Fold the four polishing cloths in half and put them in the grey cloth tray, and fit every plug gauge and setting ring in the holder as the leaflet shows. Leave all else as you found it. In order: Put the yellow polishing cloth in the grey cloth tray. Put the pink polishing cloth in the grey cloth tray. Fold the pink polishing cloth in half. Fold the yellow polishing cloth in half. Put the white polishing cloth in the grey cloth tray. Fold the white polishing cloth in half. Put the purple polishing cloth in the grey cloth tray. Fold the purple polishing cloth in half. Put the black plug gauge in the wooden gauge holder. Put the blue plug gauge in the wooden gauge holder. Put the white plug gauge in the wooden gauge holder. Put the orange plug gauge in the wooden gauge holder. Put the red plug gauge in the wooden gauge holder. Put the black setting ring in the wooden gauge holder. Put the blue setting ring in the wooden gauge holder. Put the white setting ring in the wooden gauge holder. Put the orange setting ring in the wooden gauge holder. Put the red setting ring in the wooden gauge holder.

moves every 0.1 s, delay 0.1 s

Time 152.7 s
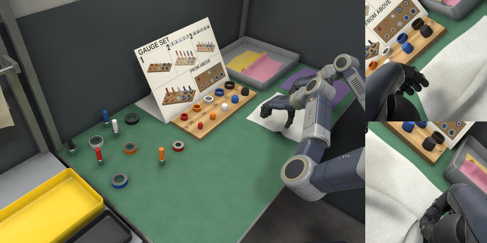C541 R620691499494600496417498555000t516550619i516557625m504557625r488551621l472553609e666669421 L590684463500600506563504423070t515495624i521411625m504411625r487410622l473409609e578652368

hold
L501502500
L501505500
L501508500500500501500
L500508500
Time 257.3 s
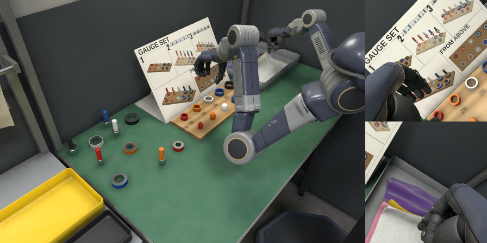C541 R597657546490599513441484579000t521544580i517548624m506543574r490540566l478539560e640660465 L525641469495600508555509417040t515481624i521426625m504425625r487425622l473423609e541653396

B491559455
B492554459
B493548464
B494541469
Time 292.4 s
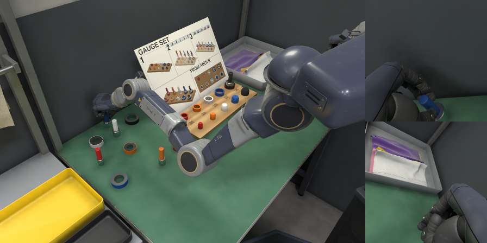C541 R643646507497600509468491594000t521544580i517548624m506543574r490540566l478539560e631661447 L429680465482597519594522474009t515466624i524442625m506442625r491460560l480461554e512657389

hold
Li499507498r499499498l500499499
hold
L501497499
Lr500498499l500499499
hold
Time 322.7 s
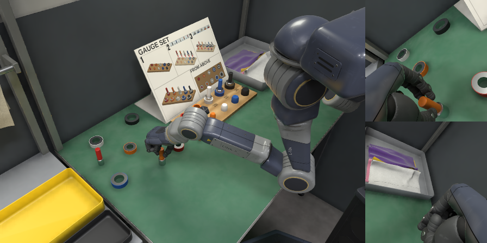C541 R644632507497600509468491594000t521544580i517548624m506543574r490540566l478539560e631646447 L484680417494600504580507441010t516466624i523441625m506441625r490460563l479461556e576656377

Lr500500497l500500498
hold
L501496499i500504498r500499497l500499498
L501489499
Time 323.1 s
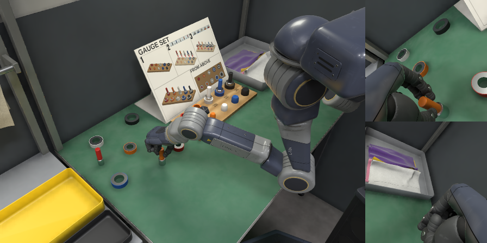C541 R644632507497600509468491594000t521544580i517548624m506543574r490540566l478539560e631646447 L484680417494600504580507441010t516466624i523441625m506441625r490460559l479460554e576656377

L501480499
L502471498r500499499l500499498
L505466505500501500500
L509467516500504500500t500489497i499505499m499507497r499499499
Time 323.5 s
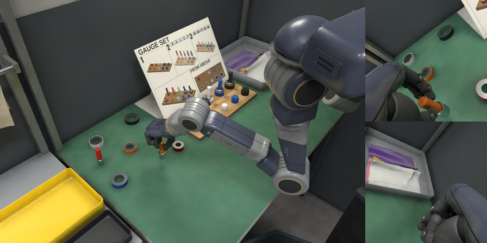C541 R644632507497600509468491594000t521544580i517548624m506543574r490540566l478539560e631646447 L485668418494600504580507441010t516466624i524441625m506441625r490459557l478459551e570658375

L513476528500506500500t500488496r499499499
L516487537500507500500t501487496i499506498
L518494541500508500500m500508497r500499499
L518497542500508500500
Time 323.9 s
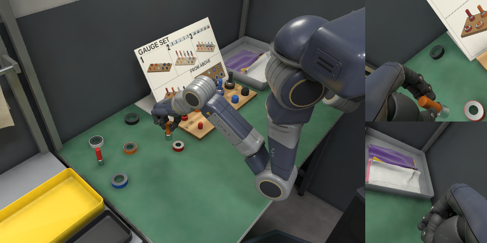C541 R643632507497600509468491594000t521544580i517548624m506543574r490540566l478539560e631646447 L492662433494600504573507432009t516465624i524442625m506442625r490458556l478458551e560659372

L518498542501508500500m500507497
L519497542501508500500
L518496542501508500500e464496504
L518497542501508500500e461494507
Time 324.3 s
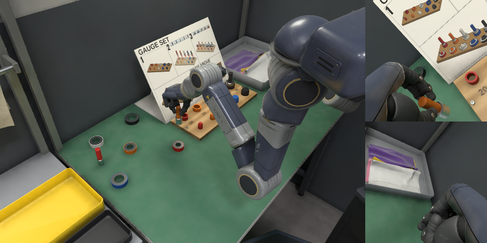C541 R643632507497600509468491594000t521544580i517548624m506543574r490540566l478539560e631646447 L499661449495600505566507425009t516465624i524442625m506442625r490457556l478458551e551658373

L518497541500508500500
L519497542500508500500
L519498542501508500500
L518501541501507500500
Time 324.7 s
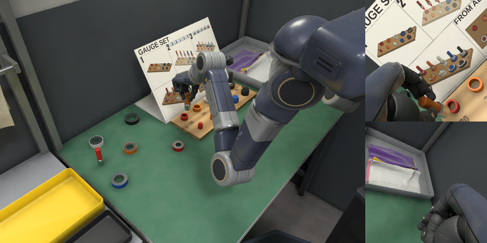C541 R643632507497600509468491594000t521544580i517548624m506543574r490540566l478539560e631646447 L506660468496600505556507418008t516465624i524442625m506442625r490457556l478458551e534655378

L517508535501505500500
L515516527501503500500
L512519518
L509516511
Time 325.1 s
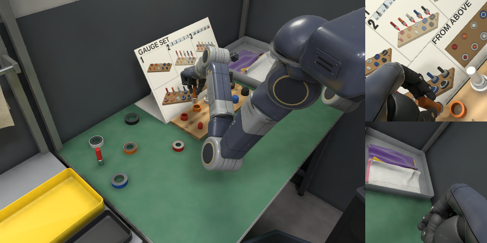C541 R644632508497600509468491594000t521544580i517548624m506543574r490540566l478539560e631646447 L514666484496600506551507414008t516465624i524442625m506442625r490457556l478458551e528652387

L505511505
hold
L501500499501500500500
hold
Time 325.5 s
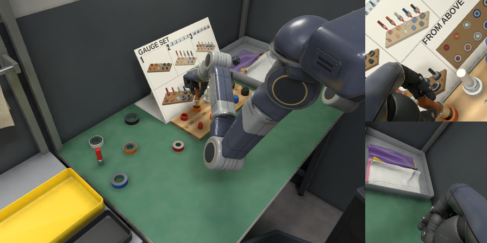C541 R644632507497600509468491594000t521544580i517548624m506543574r490540566l478539560e631646447 L515669485496600506551507414008t516465624i524442625m506442625r490457556l478458551e529652388

L500499499
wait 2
L500500499
L500501498
L500503498
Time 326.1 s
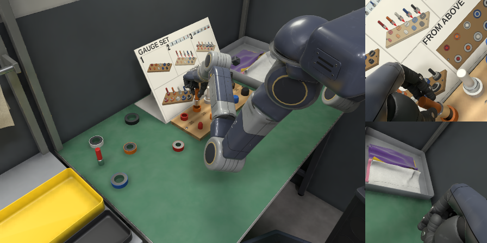C541 R644632507497600509468491594000t521544580i517548624m506543574r490540566l478539560e631646447 L515670485496600506551508414008t516465624i524442625m506442625r490457556l478458551e530652387

L500503498
L500503499t500487496i498506498
L501503499
L501503499
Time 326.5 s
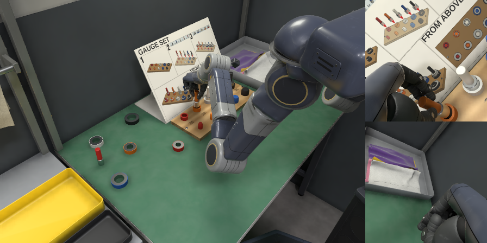C541 R644632507497600509468491594000t521544580i517548624m506543574r490540566l478539560e631646447 L515672485496600507551508414009t516465624i524442625m506442625r490457556l478458551e530653386

L501503499
L500502499
L500502499
L500502499
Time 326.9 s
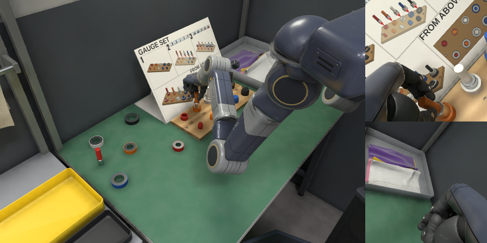C541 R644632507497600509468491594000t521544580i517548624m506543574r490540566l478539560e631646447 L515673485496600506551508414009t516465624i524442625m506442625r490457556l478458551e531653386

L501503499
L501503499
L500503499
L500502499
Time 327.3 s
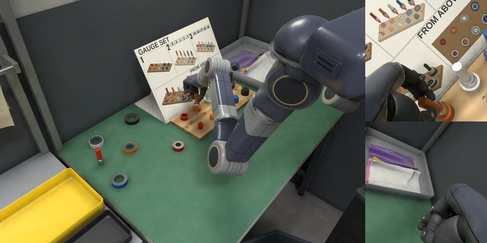C541 R644632507497600509468491594000t521544580i517548624m506543574r490540566l478539560e631646447 L515675485496600507551508414009t516465624i524442625m506442625r490457556l478458551e532654385

L500502499
L501503499
L501503499
L500502499
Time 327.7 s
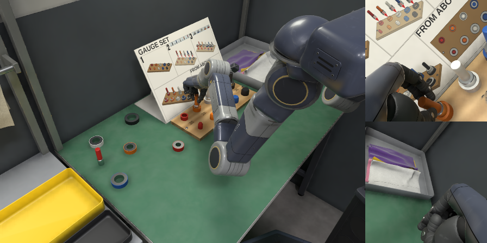C541 R644632507497600509468491594000t521544580i517548624m506543574r490540566l478539560e631646447 L515676485496600507551508414008t516465624i524441625m506442625r490457556l478458551e532654385

Lt499488496m500507496
hold
hold
L500499499500500500500
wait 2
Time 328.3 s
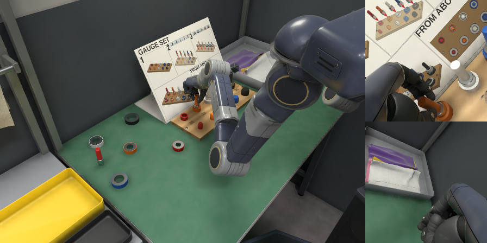C541 R644632507497600509468491594000t521544580i517548624m506543574r490540566l478539560e631646447 L515676485496600507551508414009t515465624i524442625m506442625r490457556l478458551e532654385

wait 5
Lt499491498i499504499m500505498
Lt500497499i500501499m500502499
Lt500501500i500499500m500499500
Lt500502500i500498500m500498500
Lt500503500i500497500m500497500
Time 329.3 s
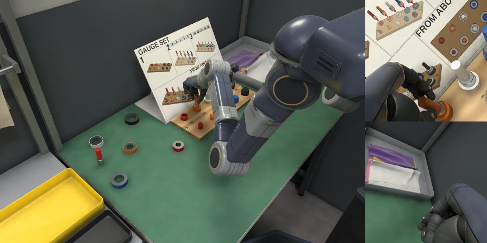C541 R644632507497600509468491594000t521544580i517548624m506543574r490540566l478539560e631646447 L515676485496600507551508414011t515467624i524440625m506441625r490457556l478458551e532654385

Lt500504500i500496500m500494500r500500501
Lt500508500i500491500m500491500r500503503l500501501
Lm500492500r500502506l501502505
Ll500502504
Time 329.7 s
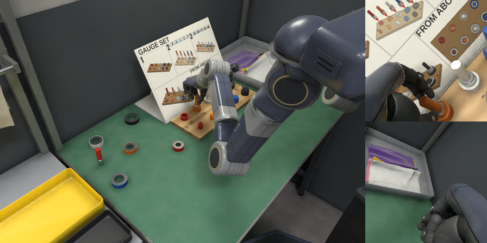C541 R644632507497600509468491594000t521544580i517548624m506543574r490540566l478539560e631646447 L515676485496600507551508414021t515471624i524436625m506435625r490458557l478459551e532654385

Lr500500503
L501498499r500500502l500501505
L501493499r500500502
L500485499r500500502
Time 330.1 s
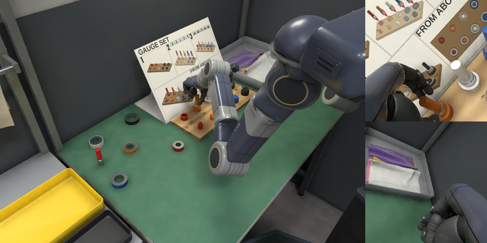C541 R644632507497600509468491594000t521544580i517548624m506543574r490540566l478539560e631646447 L515676485496600507551508414031t515476624i524430625m506430625r490460562l478461557e532654385

L499475498r500500502
L497469496r500500502
L486470487500497500500r500500502
L475477478499495500500
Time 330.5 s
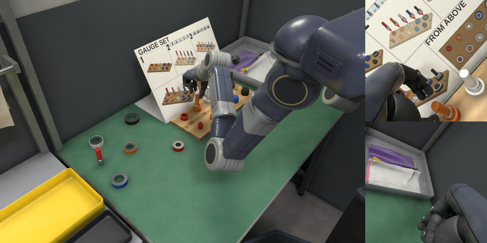C541 R644632507497600509468491594000t521544580i517548624m506543574r490540566l478539560e631646447 L513665484496600507551508414031t515476624i524430625m506430625r490460565l478461559e528652388

L468487472499493500500
L464495469500492500500e501503484
L463499467500492499500
L464499468500493500500
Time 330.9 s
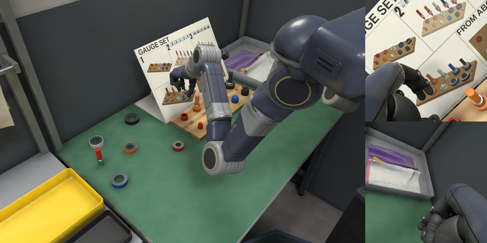C541 R644632507497600509468491594000t521544580i517548624m506543574r490540566l478539560e631646447 L501660473495600506559508420031t515476624i524430625m506430625r490460566l478461559e528652383

L464499469500493500500
L464498469499492500500
L464498468499492500500
L464498468500492500500
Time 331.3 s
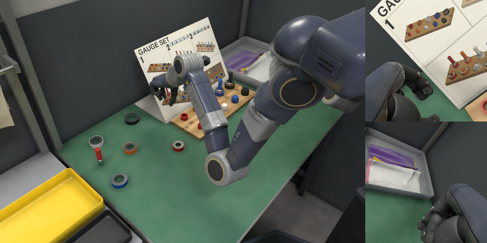C541 R644632507497600509468491594000t521544580i517548624m506543574r490540566l478539560e631646447 L483660458495600505569507428031t515476624i524430625m506430625r490460566l478461559e530654377

L463499468500492500500e495498491
L463498468500492500500e492496491
L464498468500492500500e492496492
L465498469500493501500
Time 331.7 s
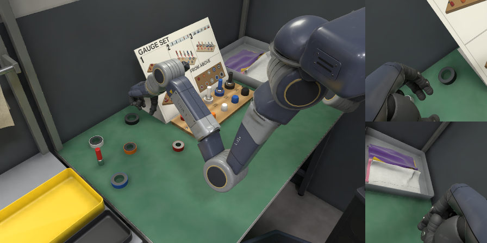C541 R643631507497600509468491594000t521544580i517548624m506543574r490540566l478539560e631646447 L466659444495600505577507437031t515476624i524430625m506430625r490460566l478461559e528652373

L464498469499493501500
L464498468499492500500
L464498468500492500500
L464499469500492500500
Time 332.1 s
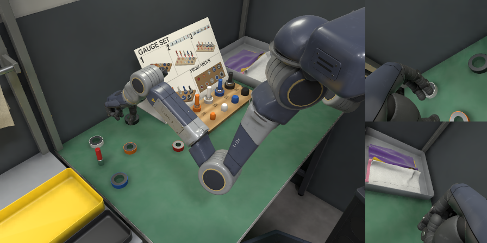C541 R643632507497600509468491594000t521544580i517548624m506543574r490540566l478539560e631646447 L452659432495600503583506445031t515476624i524430625m506430625r490460566l478461559e524651372

L464499469500492501500
L467501471500493501500e487492492
L477512479500495500500
L488522488500497500500
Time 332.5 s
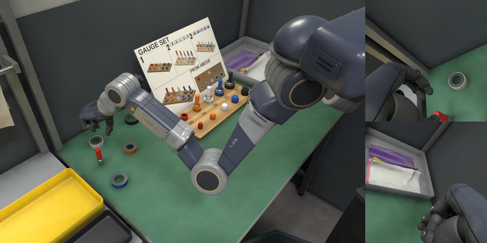C541 R643632507497600509468491594000t521544580i517548624m506543574r490540566l478539560e631646447 L436659419494600503589506454031t515476624i524430625m506430625r490460566l478461559e519648369

L497523495
L501519498
L502515500
L501512500
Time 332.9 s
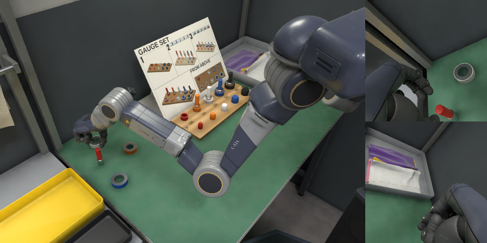C541 R643631507497600509468491594000t521544580i517548624m506543574r490540566l478539560e631646447 L432669416495600503590506457031t515476624i524430625m506430625r490460566l478461559e522649369

L501511500
L501511499
L502511499
L502511499
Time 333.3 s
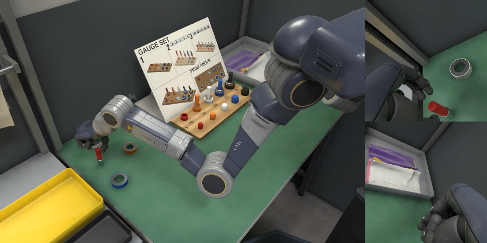C541 R643631507497600509468491594000t521544580i517548624m506543574r490540566l478539560e631646447 L432675416494600503590506457031t515476624i524430625m506430625r490460566l478461559e524650369

L501510500
L501509500
L501507499
L501504499
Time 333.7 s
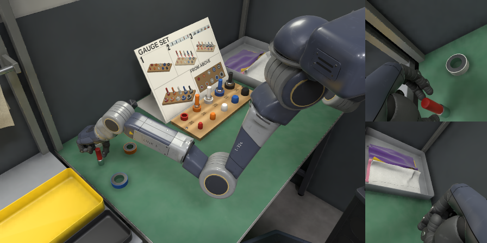C541 R643631507497600509468491594000t521544580i517548624m506543574r490540566l478539560e631646447 L432680416495600503590506457031t515476624i524430625m506430625r490460566l478461559e525651369

hold
hold
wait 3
L502499500
hold
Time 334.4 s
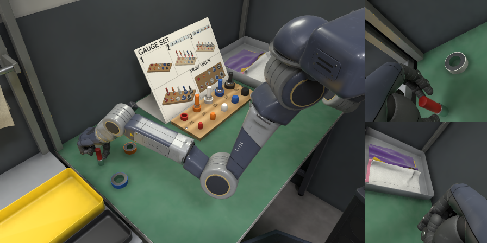C541 R643631507497600509468491594000t521544580i517548624m506543574r490540566l478539560e631646447 L432680416494600503590506457031t515476624i524430625m506430625r490460566l478461559e526651369

L502499500
hold
hold
Lt500495500i500504500m501505500
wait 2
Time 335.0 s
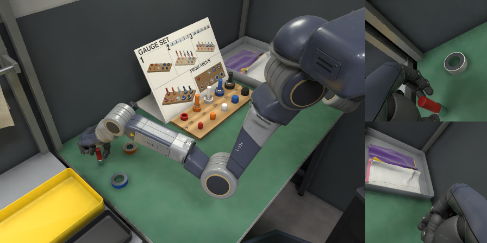C541 R643631507497600509468491594000t521544580i517548624m506543574r490540566l478539560e631646447 L433680416494600503590506457024t515473624i524433625m507434625r490460566l478461559e526651369

Lt500496500i500504500m500505500
Lt500496500m500505500
Lt500496500i500504500m500505500
Lt500496500i500504500m500505500
